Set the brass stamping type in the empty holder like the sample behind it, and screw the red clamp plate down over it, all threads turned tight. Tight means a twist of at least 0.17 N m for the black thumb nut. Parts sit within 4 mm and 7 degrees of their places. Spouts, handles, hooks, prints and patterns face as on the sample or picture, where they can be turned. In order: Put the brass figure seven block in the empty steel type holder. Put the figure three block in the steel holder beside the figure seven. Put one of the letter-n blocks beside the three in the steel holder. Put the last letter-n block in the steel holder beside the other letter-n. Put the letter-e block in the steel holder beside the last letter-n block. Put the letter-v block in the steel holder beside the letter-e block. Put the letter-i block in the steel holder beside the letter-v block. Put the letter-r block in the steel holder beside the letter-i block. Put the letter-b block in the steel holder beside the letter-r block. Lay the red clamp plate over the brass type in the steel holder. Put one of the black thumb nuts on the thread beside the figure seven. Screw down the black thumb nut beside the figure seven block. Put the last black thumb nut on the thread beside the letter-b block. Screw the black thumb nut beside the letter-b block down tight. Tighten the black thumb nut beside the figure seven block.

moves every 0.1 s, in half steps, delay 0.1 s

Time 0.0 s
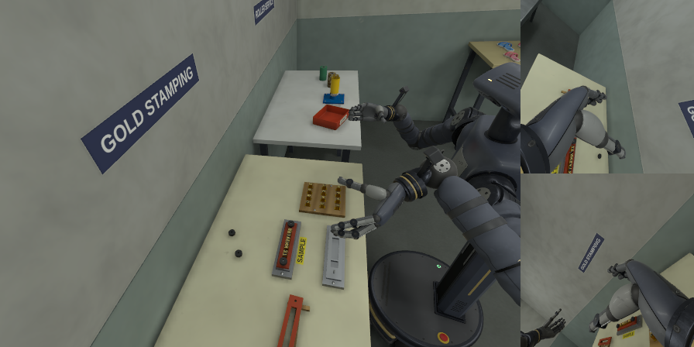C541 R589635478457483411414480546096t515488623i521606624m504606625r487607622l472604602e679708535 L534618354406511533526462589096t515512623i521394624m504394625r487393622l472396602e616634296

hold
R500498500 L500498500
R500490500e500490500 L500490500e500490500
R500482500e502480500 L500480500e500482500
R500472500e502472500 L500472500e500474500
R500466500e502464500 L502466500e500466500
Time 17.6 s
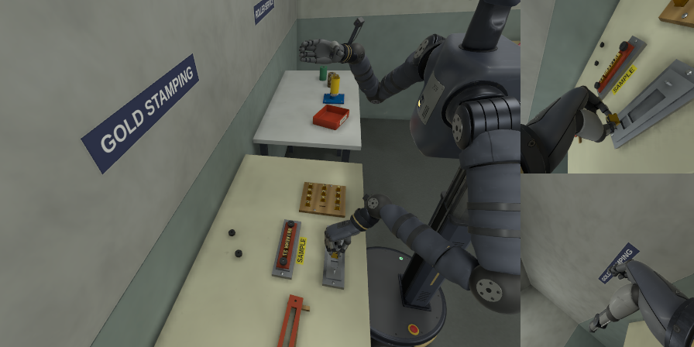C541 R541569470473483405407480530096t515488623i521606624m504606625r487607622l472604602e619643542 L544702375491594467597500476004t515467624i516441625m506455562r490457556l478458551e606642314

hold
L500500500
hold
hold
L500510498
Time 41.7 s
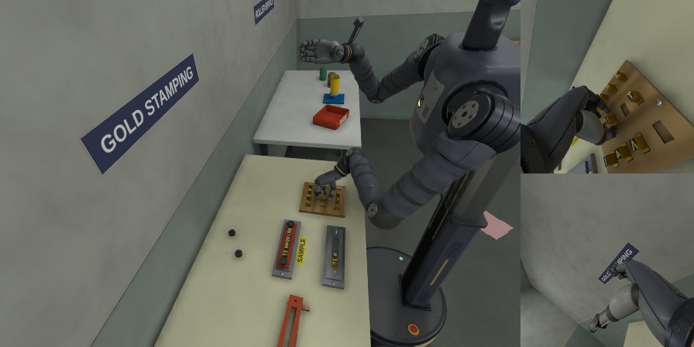C541 R541570470473483405407480530096t515488623i521606624m504606625r487607622l472604602e619643542 L547713451492594467597500476014t515474625i515432625m507456575r490460566l478461560e577660380

Lt500495500i500504500
Lt500495500i500504500
Lt499495500i500505500
Lt500499500i500503500
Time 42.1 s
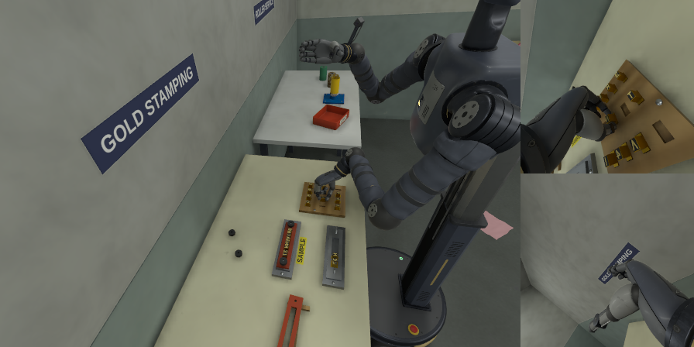C541 R541570470473483405407480530096t515488623i521606624m504606625r487607622l472604602e619643542 L547713451492594467597500476005t515467625i515437625m507456575r490460566l478461560e577660380

Lt500496498i500504498m500500499l501500499
Lt501491497i501508497m500500497r500500497l501499498
Lt502487496i502510497l501500497
L500492500t501488496m500500497r500500497l501500497
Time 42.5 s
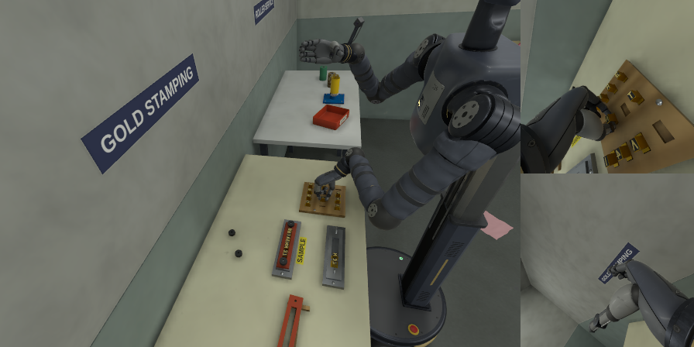C541 R541570470473483405407480530096t515488623i521606624m504606625r487607622l472604602e619643542 L547713451492594467597500476004t515466625i515439625m507456574r490460566l479461559e577660380

L500480500i502510497m500500497r500500497l501500497
L500464490m500500497r500500497
L500448468t501490497i501511496m500500497r500500497l500500498
L499450440m500500497r500500497l500500498
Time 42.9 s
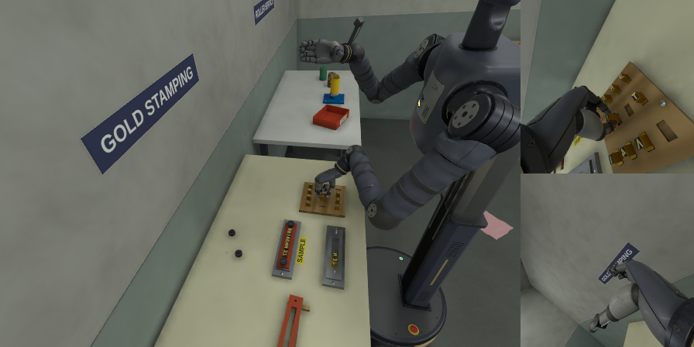C541 R541570470473483405407480530096t515488623i521606624m504606625r487607622l472604602e619643542 L547709450492594467597500476002t515464624i516439625m507456569r490460561l479461555e576660379

L499464414e489490418
L499482396m500500497r500499498l500499498e493486400
L496494390e500480392
L496498390m500500497r499499498e508474392
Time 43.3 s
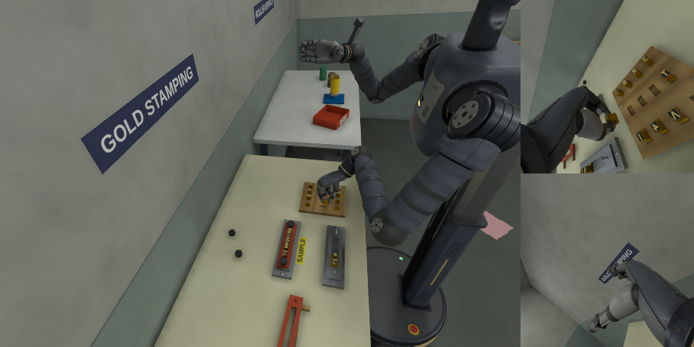C541 R541570470473483405407480530096t515488623i521606624m504606625r487607622l472604602e619643542 L547701433492594467597500475002t515465624i515439625m507456566r491460558l479461553e574658362

L498500392e513466394
L499500394m500499498r499499499l500499499e515458396
L498500392e517448398
L499502394e519442402
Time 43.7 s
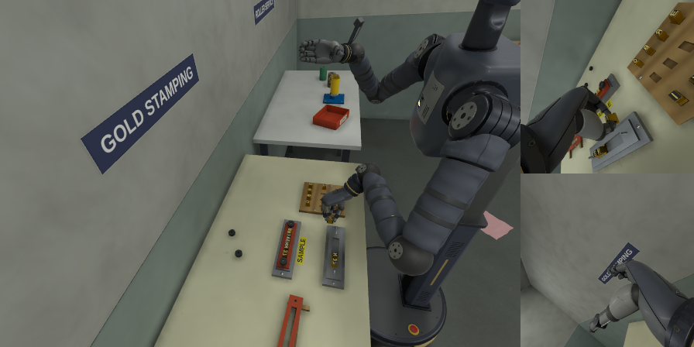C541 R541569470473483405407480530096t515488623i521606624m504606625r487607622l472604602e619643542 L547701409492594467597500475002t515465624i515439625m507455563r490459557l479460552e577651338

L499504400r500498499l500499499e521438410
L497508420e517446432
L499514448
L500514474
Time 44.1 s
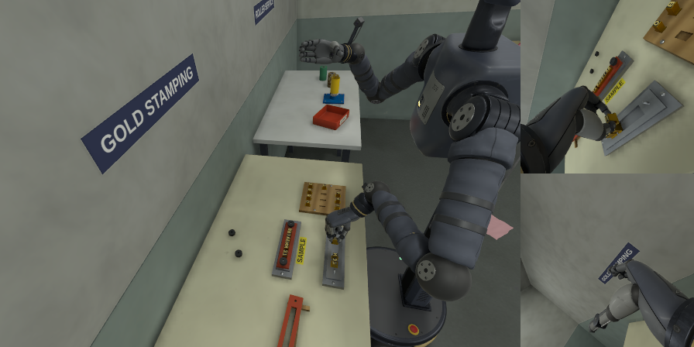C541 R541569470473483405407480530096t515488623i521606624m504606625r487607622l472604602e619643542 L547702388492594467597500476003t515465624i515439625m507455563r490457556l478458551e581638319

L500508490
hold
hold
hold
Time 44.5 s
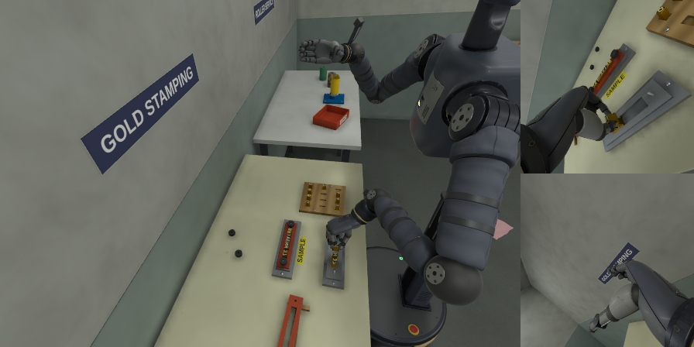C541 R541570470473483405407480530096t515488623i521606624m504606625r487607622l472604602e619643542 L547704384492594467597500476003t515465624i515439625m507455563r490457556l478458550e582636316

L502508500500500502500
L502518500500498504500
L502524500500498504500
L502524498
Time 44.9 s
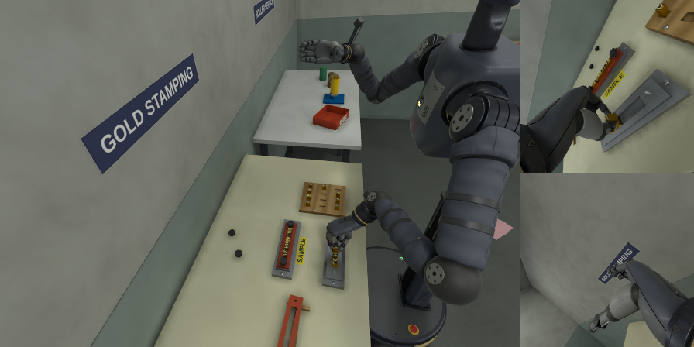C541 R541569470473483405407480530096t515488623i521606624m504606625r487607622l472604602e619643542 L547707384491594467597501476003t515465624i515439625m507455563r490457556l478458550e583637317

L500520498
L500516498
L500514498
L500512500
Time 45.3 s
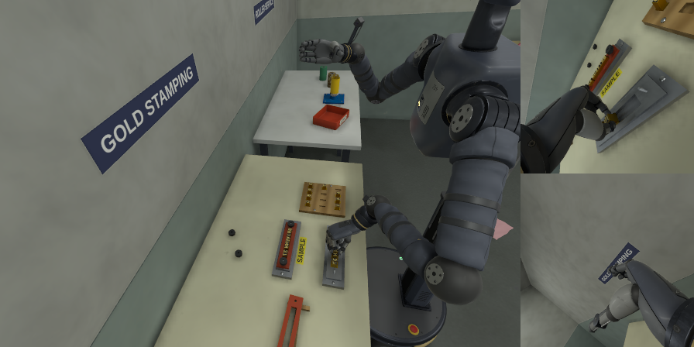C541 R541569470473483405407480530096t515488623i521606624m504606625r487607622l472604602e619643542 L547711384490594467597502477003t515465624i515439625m507455563r490457556l478458550e584638318

L500506500
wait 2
Lt501495499i501505499
Lt500501500i500501500
L500498500t500501500i500499500
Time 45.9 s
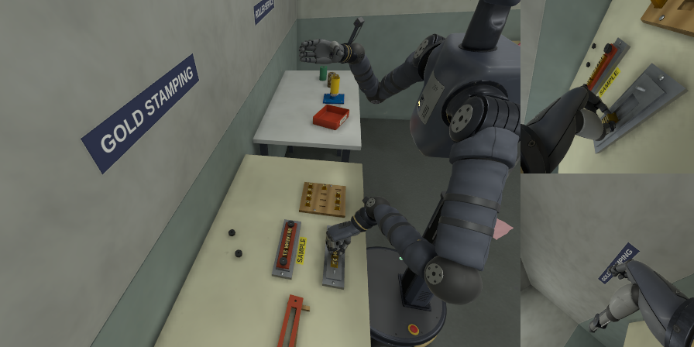C541 R541570470473483405407480530096t515488623i521606624m504606625r487607622l472604602e619643542 L547712384490594467597502476004t515465624i516439625m507455563r490457556l478458550e584639318

Lt500503500i500497500
Lt500503500i500496500
Lt500507500i500494500m500500502r500501502l500501501
Li500497500m500501506r500504504l501502505
Lt500505500i500498500r500501505l500501504
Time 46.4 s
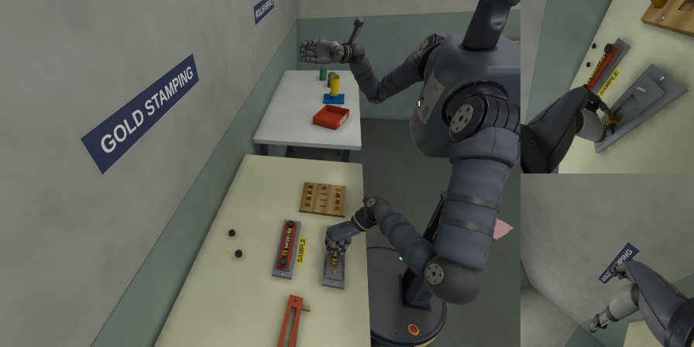C541 R541570470473483405407480530096t515488623i521606624m504606625r487607622l472604602e619643542 L547712384490594467597502476009t515469624i515435625m507455563r490457556l478458550e584639318

Lm499500506r500501503l501502504
Lm499500503r500499504l501501504
L500494500m500500502l501501504
L500482500m500500502r500499503
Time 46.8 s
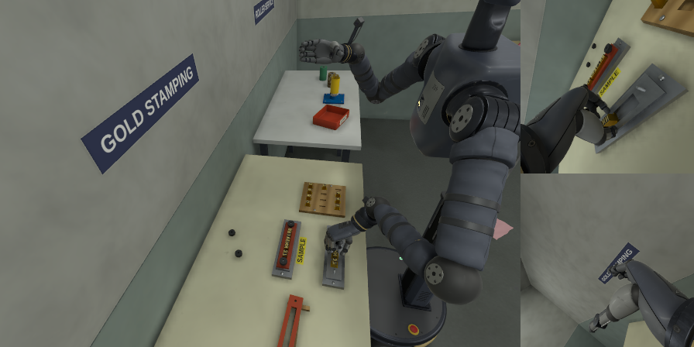C541 R541570470473483405407480530096t515488623i521606624m504606625r487607622l472604602e619643542 L547712384490594467597502477016t515475624i516432625m506456570r490459562l479461556e584639318

L498470514502500500500m500500502r500500502l500500502
L497464538m500500502
L495468564502500500500m500500502r500501501e479530542
L491478586504500498500r500501501e473544564
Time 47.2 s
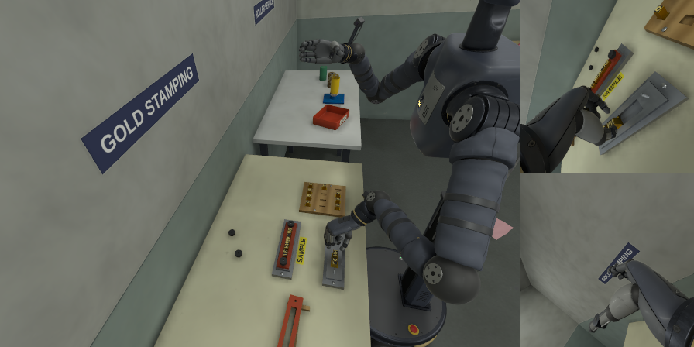C541 R541569470473483405407480530096t515488623i521606624m504606625r487607622l472604602e619643542 L546706388490594468597502477016t515475624i516432625m506456572r490459565l479461559e583639319

L489490600506500498500e475550578
L489496602506500498500m500500501e477548584
L489498602506500498500
L489500600508502498500
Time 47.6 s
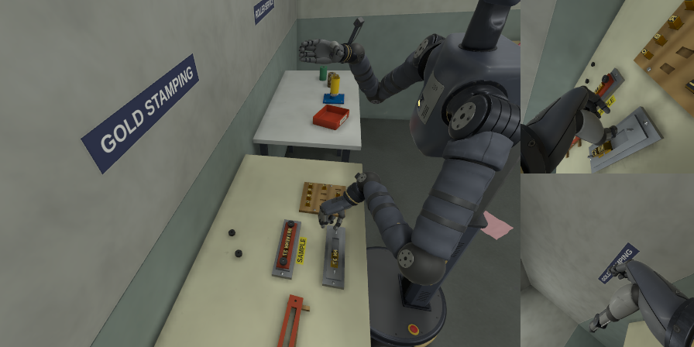C541 R541569470473483405407480530096t515488623i521606624m504606625r487607622l472604602e619643542 L544703405491595471597502477016t515475624i516432625m506456574r490460566l479461560e577649335

L489498600508502498500
L489498600508500496500e483522588
L489500602510500496500e483516588
L489500602510500498500e489512588
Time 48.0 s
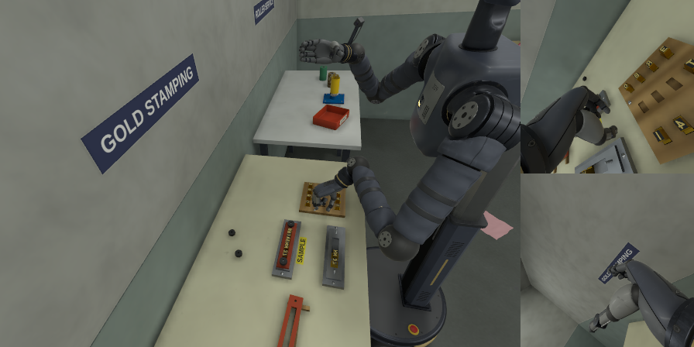C541 R541569470473483405407480530096t515488623i521606624m504606625r487607622l472604602e619643542 L542703428493597476597501476016t515475624i516432625m506456574r490460566l479461560e574656355

L489498600508500498500e493508588
L491500600508500498500e493502588
L491504600508500498500
L491510600506502498500
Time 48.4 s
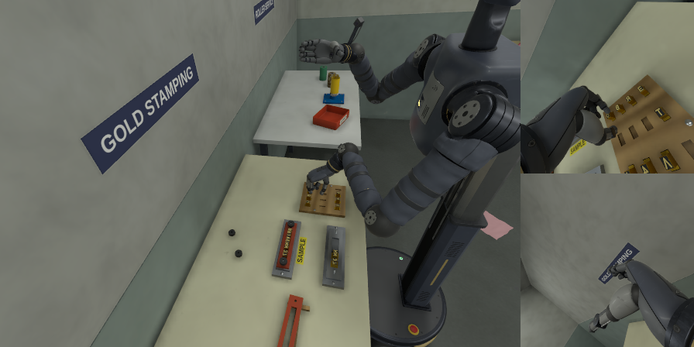C541 R541569470473483405407480530096t515488623i521606624m504606625r487607622l472604602e619643542 L539703453496598482597500476016t515475624i516432625m506456574r490460566l479461560e571658374

L491520584506502500500
L493538556504500500500e503492552
L496542528e494490528
L498534510e490490510
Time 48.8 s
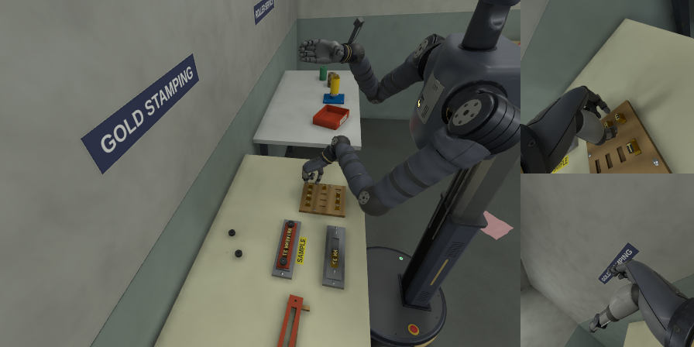C541 R541570471473483405407480530096t515488623i521606624m504606625r487607622l472604602e619643542 L537708471497599486597500476016t515475624i516432625m506456574r490460566l479461560e572657391

L500520500e492494500
hold
hold
L500500500
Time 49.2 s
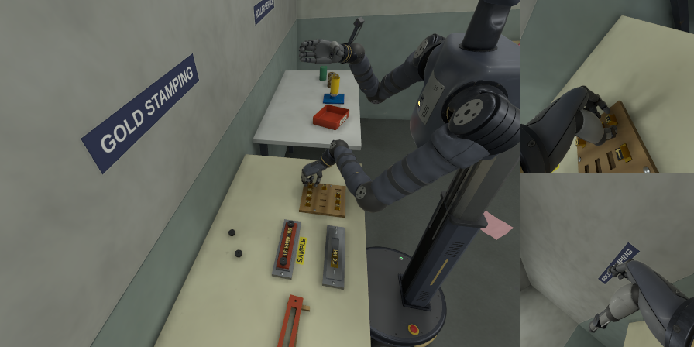C541 R541570470473483405407480530096t515488623i521606624m504606625r487607622l472604602e619643542 L537713472497599486597500476016t515475624i516432625m506456574r490460566l479461560e570655393

hold
Lt500495500i500505500
hold
Lt500495500i500505500
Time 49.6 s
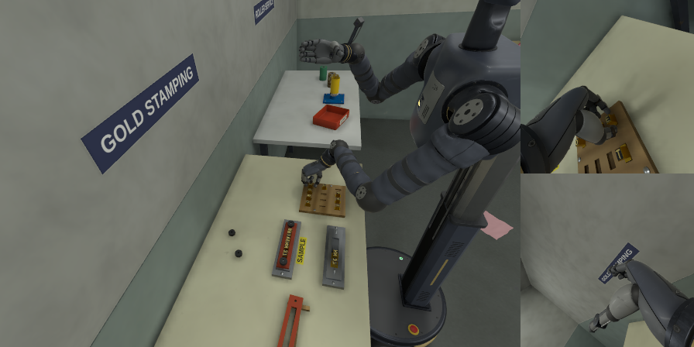C541 R541570470473483405407480530096t515488623i521606624m504606625r487607622l472604602e619643542 L537713472497599486597500476014t515474624i516433625m506456574r490460566l479461560e570655393

Lt500496500i500505500
Lt500496500i500505500
Lt500496500i500505500
Lt500499500i500502500
